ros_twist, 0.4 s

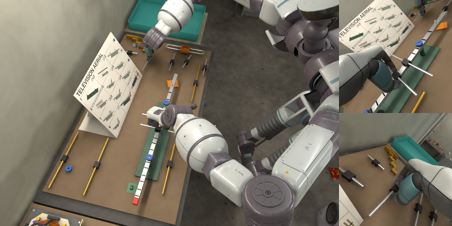R 642 -490 53, 0 0 -100, -4 -100 0, 15, tips 20 32 153, 23 79 154, 9 56 79. L 648 23 99, 0 0 -100, -66 75 0, 17, tips 21 -32 153, 23 -83 154, 9 -56 78. Base. Camera 730 688 1119, -11 -59 -80, -99 13 5

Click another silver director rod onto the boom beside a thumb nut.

right_twist: {linear: {x: -0.034, y: 0.112, z: 0.126}, angular: {x: 0.00, y: -0.01, z: 0.65}}
right_gripper: {position: 0.000}
right_thumb: {thumb_x: 0.000, thumb_y: 0.000, thumb_z: 0.000}
right_index: {index_x: 0.000, index_y: 0.000, index_z: 0.000}
right_middle: {middle_x: 0.000, middle_y: 0.000, middle_z: 0.000}
left_twist: {linear: {x: -0.003, y: 0.006, z: 0.060}, angular: {x: 0.00, y: 0.00, z: 0.00}}
left_gripper: {position: 0.022}
left_thumb: {thumb_x: -0.001, thumb_y: 0.015, thumb_z: 0.001}
left_index: {index_x: -0.003, index_y: -0.014, index_z: 0.001}
left_middle: {middle_x: 0.000, middle_y: 0.000, middle_z: 0.003}
cmd_vel: {linear: {x: 0.000, y: 0.000}, angular: {z: 0.000}}
